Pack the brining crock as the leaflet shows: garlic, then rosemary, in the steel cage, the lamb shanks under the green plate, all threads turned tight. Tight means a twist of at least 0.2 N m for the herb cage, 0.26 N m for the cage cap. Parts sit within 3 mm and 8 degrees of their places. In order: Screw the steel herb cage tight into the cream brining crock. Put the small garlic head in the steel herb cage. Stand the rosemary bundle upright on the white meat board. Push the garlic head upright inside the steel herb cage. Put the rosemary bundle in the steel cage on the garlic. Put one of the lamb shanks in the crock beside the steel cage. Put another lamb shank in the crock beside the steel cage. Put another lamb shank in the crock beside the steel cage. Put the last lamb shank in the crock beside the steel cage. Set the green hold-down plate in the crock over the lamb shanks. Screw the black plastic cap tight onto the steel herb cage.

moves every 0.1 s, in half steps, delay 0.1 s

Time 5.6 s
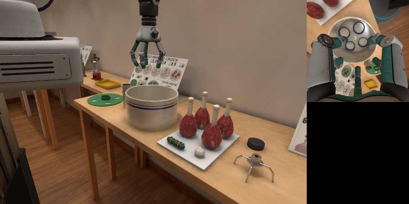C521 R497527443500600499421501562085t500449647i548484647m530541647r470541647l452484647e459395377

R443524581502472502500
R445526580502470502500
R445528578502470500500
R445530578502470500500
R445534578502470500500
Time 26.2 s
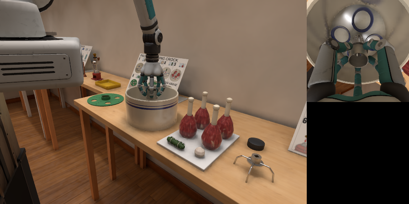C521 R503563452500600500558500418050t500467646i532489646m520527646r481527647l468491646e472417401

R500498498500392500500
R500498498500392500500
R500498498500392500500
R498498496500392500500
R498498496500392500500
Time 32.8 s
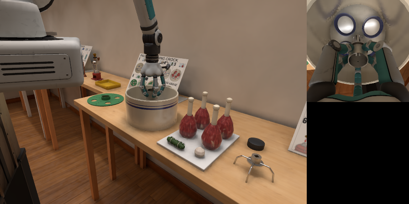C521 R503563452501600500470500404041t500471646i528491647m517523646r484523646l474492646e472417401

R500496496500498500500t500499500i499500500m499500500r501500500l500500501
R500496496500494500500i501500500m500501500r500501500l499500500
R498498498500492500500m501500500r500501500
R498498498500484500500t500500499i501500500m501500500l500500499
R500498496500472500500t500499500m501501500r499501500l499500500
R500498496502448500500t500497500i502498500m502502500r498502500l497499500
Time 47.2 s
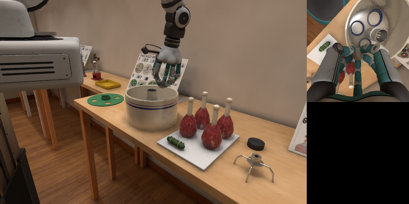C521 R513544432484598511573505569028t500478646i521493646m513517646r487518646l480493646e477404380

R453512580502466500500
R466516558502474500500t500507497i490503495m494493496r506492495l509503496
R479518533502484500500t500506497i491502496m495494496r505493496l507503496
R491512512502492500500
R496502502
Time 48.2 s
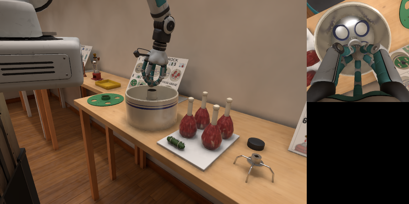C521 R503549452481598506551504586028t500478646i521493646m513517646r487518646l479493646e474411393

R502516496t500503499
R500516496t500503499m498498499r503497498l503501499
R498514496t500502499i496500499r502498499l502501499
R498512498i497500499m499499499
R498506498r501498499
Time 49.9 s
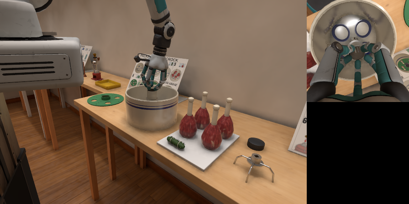C521 R503554452481598505551505586036t500474647i525492646m515520647r485521647l476492646e476414395

Rt500491500i509497500m505508500r495508500l491497500
Rr496505500
hold
hold
hold
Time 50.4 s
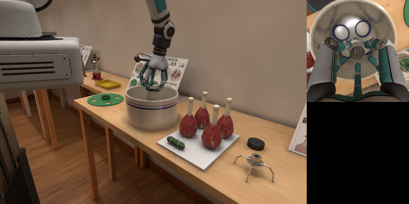C521 R503554452481598505551505586060t500462647i536488646m522530647r478531647l464488646e476414395

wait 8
R505490486500496500500t500502500i498501500m499498500r501498500l502501500
R513482469500490498500t500504499i496501499m498497499r503496499l503501499
R521482441500480496500t500509497i490503497m494491497r507491496l510503497
R531486419500472496500t500502500i499500500m499499500r501499500l501500500
R538490404500468494500t500498501m501502501r499502501
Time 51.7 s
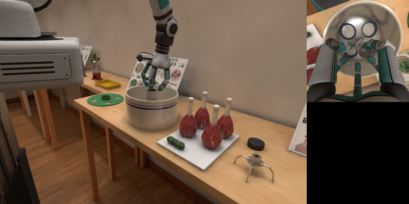C521 R507552443482598503542504591047t500468645i530490645m519525645r482525645l470490645e477411392

R540494400500468494500l496499502
R538496400500468494500
R538496400498466492500t500499500r499501500
R538496400500466492500
R540496400500466494500
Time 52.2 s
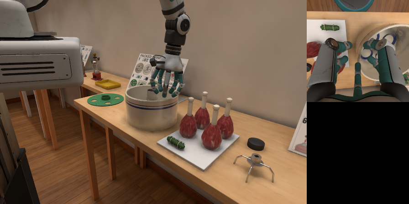C521 R518550417488599499512503599055t500464647i533489646m521529647r479528647l466489647e480405380

R540498398500466494500
R540500400500466492500
R538510402502468492500
R536524406502468494500
R531548419502466494500
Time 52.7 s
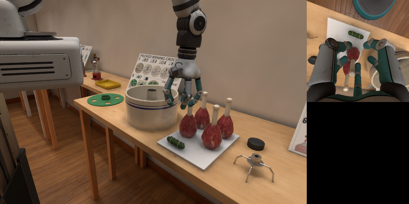C521 R527551393493600498485501599055t500464647i533489646m521529647r479529647l466489647e484402368

R525572435502466494500
R516586457502468494500
R509588476504472494500
R501570488504478494500
R500546494502484496500
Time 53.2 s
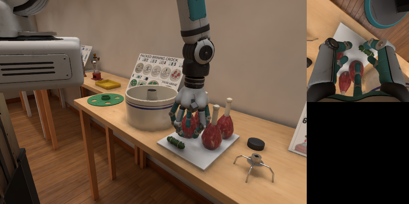C521 R534570378498600499456500590055t500464647i533489646m521529647r479529647l466489647e498413365

R498520496
R498506498
hold
hold
hold
hold
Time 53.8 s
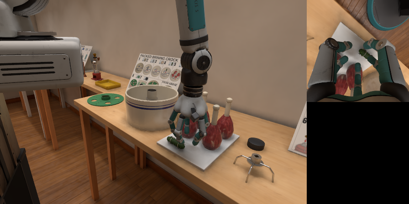C521 R534577378500600500450500587055t500464647i533489646m521529647r479529647l466489647e502418366

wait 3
R500512500
R500526500
R498540498500498498500
R498546498
R498540498
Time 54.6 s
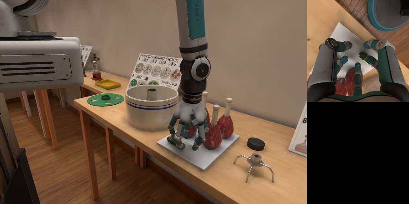C521 R534583378500600500449500586055t500464647i533489646m521529647r479529647l466489647e505422367

R500528498
R500520498
R498516498
hold
R498502498
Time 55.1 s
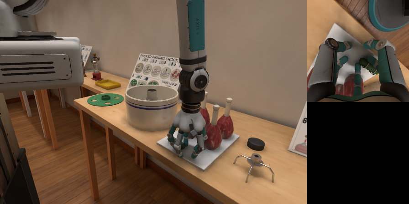C521 R534590378500600500449500586056t500464647i533489646m521529647r478529647l466489647e509429369

hold
hold
R500482496t500501500m499499500r501500500l501500500
R502464494i499501500r501499500l502501500
R502452492t500502500
R502450494r502499500
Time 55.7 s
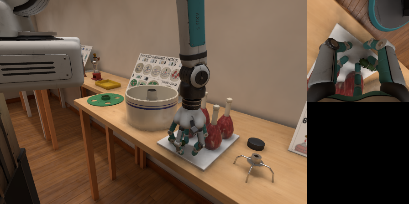C521 R534586378501600500449500586055t500465647i533489646m521528647r479528647l467489647e508426368

R494456506m499499500
R487468521
R479482531m498499500r502499500
R475494535
R479500531
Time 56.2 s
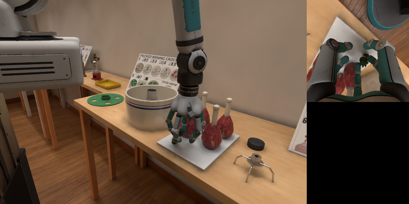C521 R531577382501600500449500586053t500466647i533490646m521527647r480528647l468490647e501418369

R485502521
R492502508
Rm498499499
hold
Rm498500499r502500499
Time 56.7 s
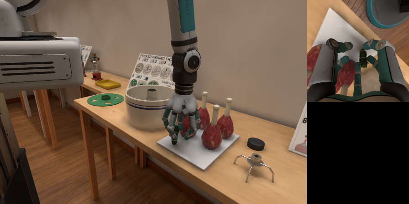C521 R529578386501600500449500586052t500466647i533490646m520527647r480527647l468490647e500418373

Rm498500500
hold
hold
hold
hold
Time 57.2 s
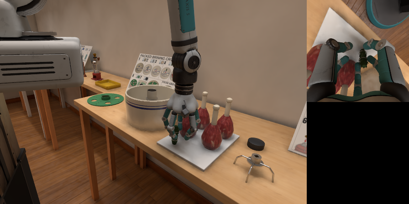C521 R529578387500600500449500586052t500466647i533490646m520527647r480527646l468490647e500418373

R498488498
R498474498500502500500m497500499
R500450498500510500500
R498430502500520500500
R496414510500528500500
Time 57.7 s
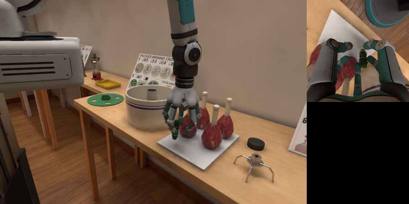C521 R529570387501600500454500589052t500466647i533490646m520527646r480527646l468490647e497414371

R495410518500532500500
R495410530500534500500
R494414542500534500500r503499500
R490424556500534500500
R489434567502534500500m497500500
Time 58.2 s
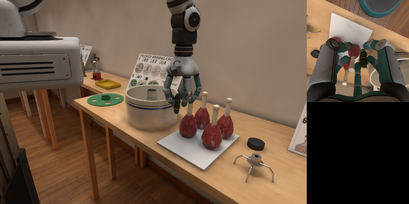C521 R528547395501600499482501598052t500466647i533490646m520527646r480527647l468490647e480400367

R487444577502536500500
R485454581500536500500
R486466587500534500500
R486474589502534500500r503500499
R484480591502536500500
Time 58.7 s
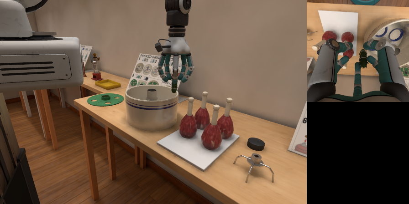C521 R524535418502600499515501599052t500466647i533490646m520528647r480527647l468490647e472397372

R484486593500536500500
R484492593500534500500
R484496593502534500500m497499499
R484500589502534500500
R485506581502532500500
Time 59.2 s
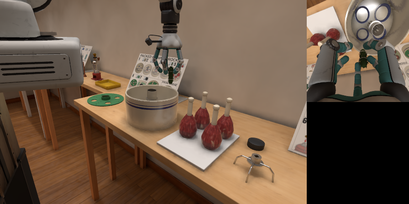C521 R520533443502600498546501589052t500466647i533490646m520528647r480527647l468490647e471402383

R489512561502524500500
R494514536502516500500
R497508514
hold
hold
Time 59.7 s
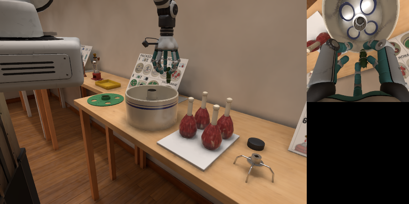C521 R518536455501600498560501580052t500466647i533490646m520527647r480527647l468490647e472408392

R500496496500500500500
hold
hold
R498498494m497499499r504500499
R499490482
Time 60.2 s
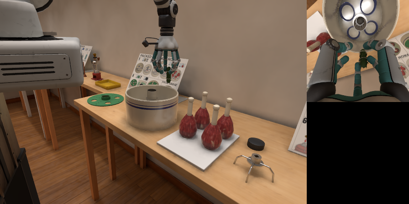C521 R519536455501600498560501580052t500466647i533490646m520527647r480527647l468490647e472408392

R500482464
R503482434
R506488408498500500500
R505494394498500502500r503499500
R505500392
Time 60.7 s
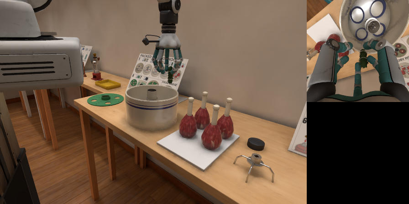C521 R520533440501600498560501580052t500466647i533490646m520527646r480528646l468490647e471402384

R505506390
R505510390498500500500
R507518392496500500500r503499499
R507526396
R506538400498500502500m496500499
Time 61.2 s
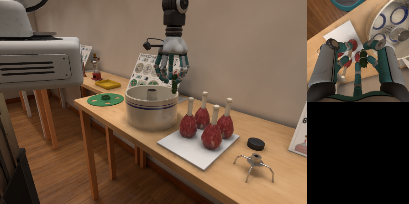C521 R521535414500600497560502580052t500466647i533490646m520527646r480528647l468490647e470396371

R504548404
R504564412
R505574424498500500500
R503588442496500500500m497500500
R500594458
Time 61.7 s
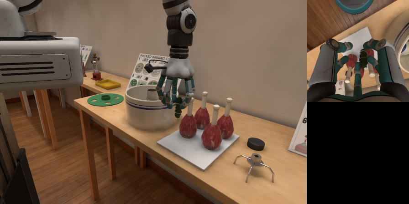C521 R523553388499600496560504580052t500466647i533490646m520527646r480527647l468490647e480399367

R499592474
R499582484500500500500r503500499
R500560492
R500538496
R498524498
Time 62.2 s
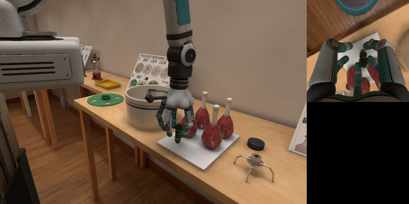C521 R523574383498600495560505580052t500466647i533490646m520528647r480527647l468490647e496414372

R498518498
hold
R500502498m496499499
hold
hold
Rt500498500i501499500m498501499r502501499l498499500
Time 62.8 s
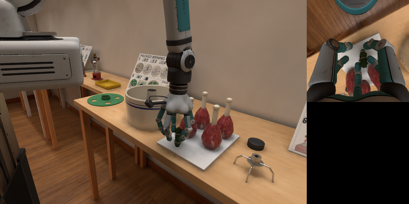C521 R523578384498600495560505580052t500466647i533490646m520527647r480527646l468490647e499417374

Rr502502499
hold
Rr502501500
hold
Rm498501500
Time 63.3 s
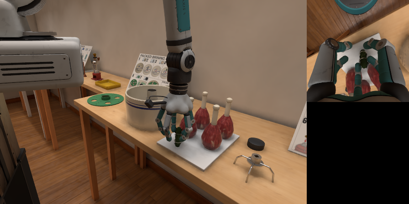C521 R523578384498600495560505580055t500464647i533489646m520528646r480529646l466489647e499417374

Rm499501500
Rt500498500i502500500m500502500r501502500l498499500
Rt500496500i504499500m502504500r499504500l496499500
Rm502505500
Rm502504500r498503500
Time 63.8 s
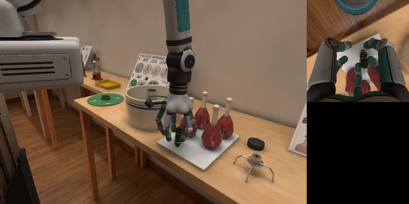C521 R523578384498600495560505580058t500463647i535489646m521530646r479530646l465489647e499417374

Rm501501500r498501500
Rm501499500r498500500
Rr499499500
hold
hold
R498482498
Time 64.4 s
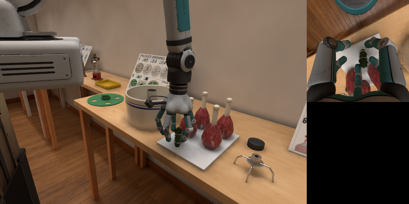C521 R523578384498600495560505580064t500460647i537488646m523533646r477533646l462488647e499417374

R498460500500502500500
R496436506500504500500
R491420518500508500500
R478422545502512500500
R465436572502516500500
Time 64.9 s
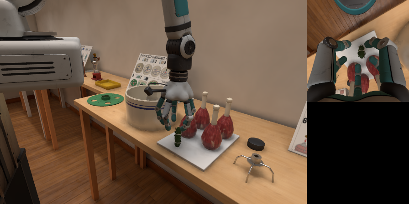C521 R523566386499600495562505578064t500460647i537488646m523532646r477532646l462488647e490408371

R458452588502516500500
R456464594502518500500
R452476596502518500500
R452482598504518500500
R452486600504516500500
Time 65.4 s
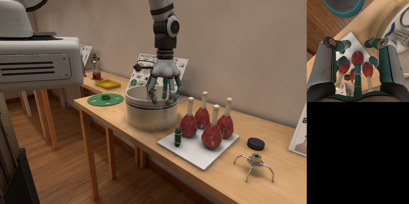C521 R512553409499600496574503567064t500460647i537488646m523532646r477532646l462488647e476402378

R452488600504516500500
R452490600502518500500
R452492598504518500500
R452496596504516500500
R456496588504516500500
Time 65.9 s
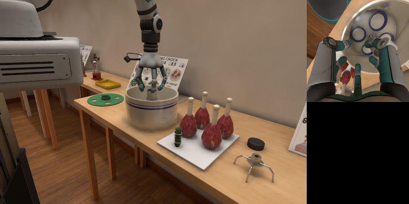C521 R499551437500600498584501555064t500460647i537488646m523532646r477532646l462488647e468404389

R467498567502512500500
R478498545502508500500
R489498521
R496498504
hold
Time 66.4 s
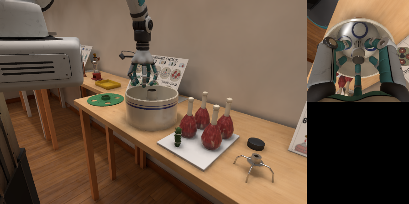C521 R492551453500600499589500546064t500460647i537488646m523532646r477532646l462488647e464408396

hold
Rt500504501i500500501m499499501r501499501l501500501
Rt500517502i496503503m497496503r503497503l504503504
Rt500537498i497504508m497497508r504498508l508507507
Rt500552488i490507507m493491507r509492507l509509506
